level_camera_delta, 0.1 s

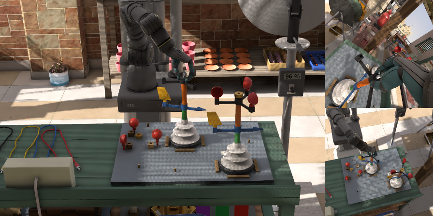R 50 757 1753, 1 100 -1, 93 -1 -36, 18, tips 13 24 104, 18 56 105, 3 54 105. Base. Camera 1891, -1 45 89, 100 3 0

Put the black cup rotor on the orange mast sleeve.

R500499500500500500485t500505499i500496499m500498499 B500500500
